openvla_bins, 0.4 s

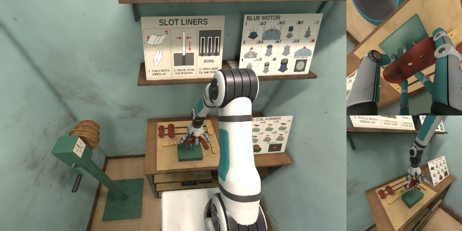R 144 157 962, 0 67 74, -8 -74 67, 58, tips 0 -38 146, 94 -30 143, 19 29 146, -22 31 146, -91 -29 144. Base. Camera 1805, 0 -67 -74

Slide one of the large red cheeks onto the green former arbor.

127 130 127 127 132 134 70 128 128 128 127 128 129 128 128 128 128 128 128 129 128 128 128 128 128
